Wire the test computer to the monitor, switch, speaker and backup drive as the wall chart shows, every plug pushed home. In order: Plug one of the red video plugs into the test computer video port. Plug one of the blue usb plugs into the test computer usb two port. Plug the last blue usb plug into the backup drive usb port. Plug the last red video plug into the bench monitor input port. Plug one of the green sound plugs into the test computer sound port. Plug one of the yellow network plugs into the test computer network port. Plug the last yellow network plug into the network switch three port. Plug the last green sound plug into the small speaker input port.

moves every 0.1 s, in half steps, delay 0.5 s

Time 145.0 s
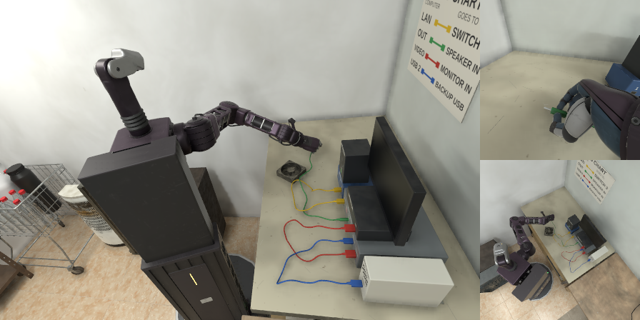C538 R551681480523583551591500459002t515526590i516545592m505537554r492535548l482534544e461626491

R454450422505554497500t501506498r500501499
R461454419502556498500t501507497i501494496l500501499
R476466416498558502500t501508496i501493495m500501499
R490478415495558507500t501509496i501492495
R503488411494558511500t501510496
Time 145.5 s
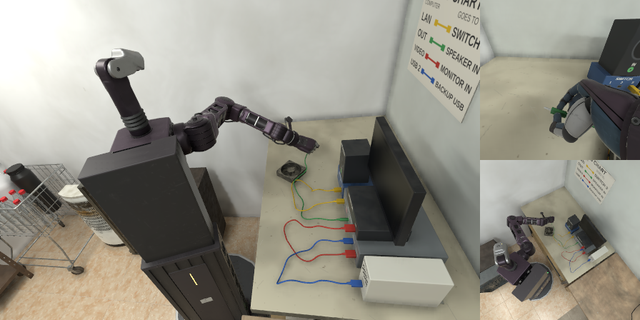C538 R546675472534581548582500442002t515526590i516545592m505537554r491535548l482534544e457621493

R511494411495558513500i501491495r500501499
R517498412495556515500t502510495
R517500412495556515500t503508496i497493495
R516500416497554514500t503507497i498494496
R519500422499550514500t502504498i498496498
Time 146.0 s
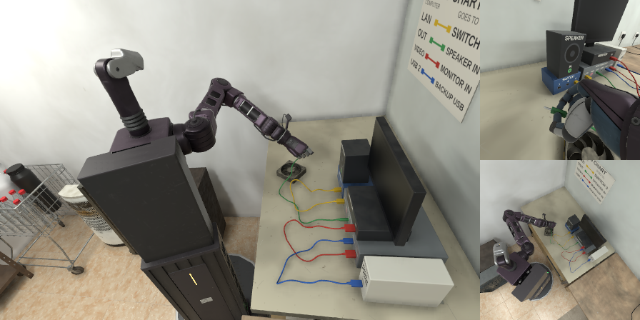C538 R540666450551582526544500410002t515526590i518545592m505538553r491536548l482535543e457602495

R528504440500536510500t502504498
R536508460499520506500t502505498i501496498m500500501r500499501
R541508479500510502500t501505498
R536506491
R521504496l500499501
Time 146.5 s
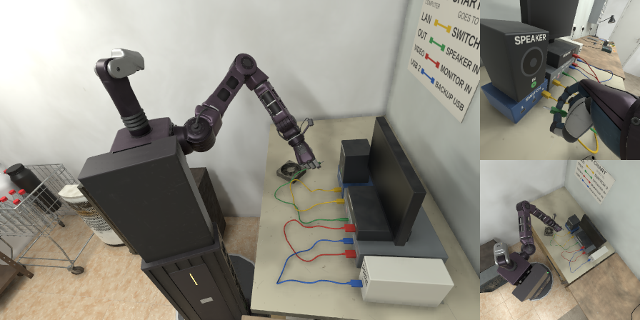C538 R544666428546589499497500400002t515527591i516544592m505538553r491537547l482535543e485579479

R506500499
hold
hold
hold
hold
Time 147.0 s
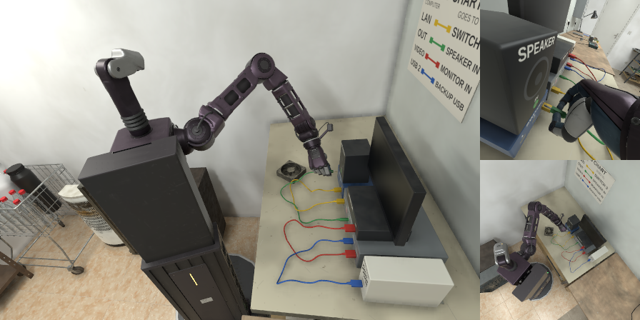C538 R553668420541591493483500402003t516526591i516545592m505538554r492535548l482535543e500576464

R498500502
hold
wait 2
R504502501500500502500
R510504500
R511502498500500502500
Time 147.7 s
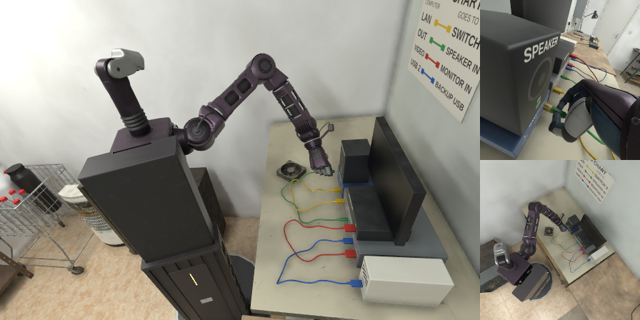C538 R553668420542591493483500401003t516526590i516545592m505538554r492535548l481534544e501576464

R509500498
R508498500
R506498499
R504498499t500505498
Rt501506498i501494497
Rt501507497i501493496r500501499l501501499
